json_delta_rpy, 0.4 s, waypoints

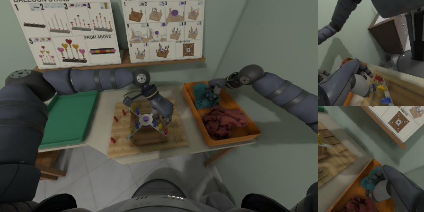R 563 -288 220, 0 0 -100, 95 31 0, 8, tips 15 31 125, 16 63 126, 6 44 74, -10 40 66, -21 39 60. L 401 -16 210, 1 -1 -100, 52 85 0, 8, tips 15 -31 124, 15 -63 126, 6 -43 74, -10 -40 66, -21 -40 59. Base. Head 0 49. Camera 128 -2 634, 66 0 -75, 0 -100 0

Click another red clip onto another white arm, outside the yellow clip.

{"right": {"position": {"x": 0.3, "y": 1.6, "z": 0.7}, "rotation": {"roll": -0.1, "pitch": 0.0, "yaw": 0.0}, "thumb": {"thumb_x": 0.2, "thumb_y": 0.1, "thumb_z": 0.0}, "index": {"index_x": -0.1, "index_y": -0.1, "index_z": -0.1}, "middle": {"middle_x": -0.1, "middle_y": 0.2, "middle_z": 0.1}, "ring": {"ring_x": 0.0, "ring_y": 0.0, "ring_z": 0.2}, "little": {"little_x": 0.2, "little_y": 0.0, "little_z": 0.0}}, "left": {"position": {"x": 69.0, "y": 128.4, "z": -24.1}, "rotation": {"roll": 0.1, "pitch": 0.3, "yaw": 20.4}, "thumb": {"thumb_x": 0.1, "thumb_y": -0.2, "thumb_z": 0.1}, "index": {"index_x": -0.1, "index_y": 0.2, "index_z": -0.1}, "middle": {"middle_x": 0.0, "middle_y": -0.1, "middle_z": 0.2}, "ring": {"ring_x": 0.0, "ring_y": 0.2, "ring_z": -0.1}, "little": {"little_x": 0.4, "little_y": 0.4, "little_z": 0.4}}, "base": {"forward": -0.1, "left": 0.0, "turn_left": 0.0}}
